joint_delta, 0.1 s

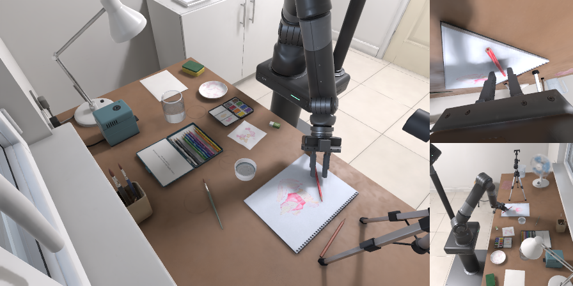R joints -29 38 27 132 28 -34 148, 396 435 31, 47 49 -74, -72 69 0, 26. Camera 962 636 754, -40 -53 -74, -78 63 -3

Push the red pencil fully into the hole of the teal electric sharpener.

R501516501497492488502500
